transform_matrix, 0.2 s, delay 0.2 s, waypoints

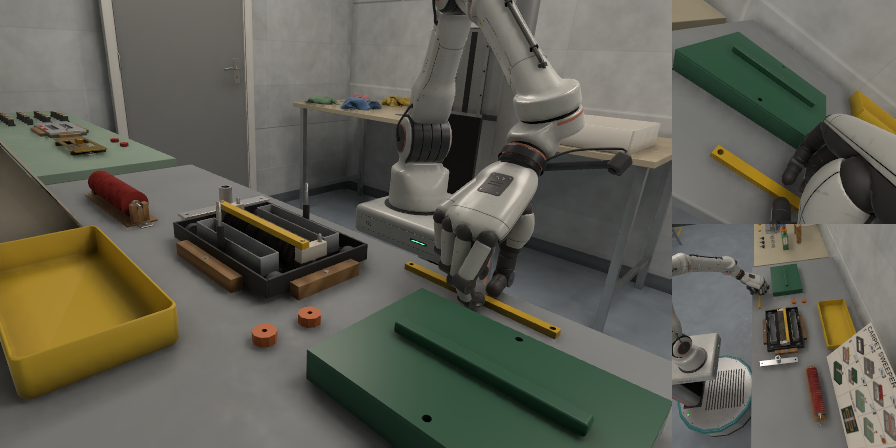R 472 426 823, 2 1 -100, 100 -5 2, 7, tips 24 46 155, 25 87 156, 9 62 101, -14 58 87, -31 56 78. Camera 1016 686 1145, -65 -67 -35, -73 68 4
matrix: 0.049 0.999 0.022 0.472 0.999 -0.049 0.009 0.426 0.011 0.021 -1.000 0.823; gripper: 0.007; thumb: 0.024 0.046 0.155; index: 0.025 0.087 0.156; middle: 0.009 0.062 0.101; ring: -0.014 0.058 0.087; little: -0.031 0.056 0.078

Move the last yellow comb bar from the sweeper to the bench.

matrix: 0.047 0.999 0.023 0.489 0.999 -0.048 0.008 0.391 0.009 0.022 -1.000 0.882; middle: 0.009 0.062 0.105; ring: -0.014 0.058 0.092; little: -0.030 0.056 0.081
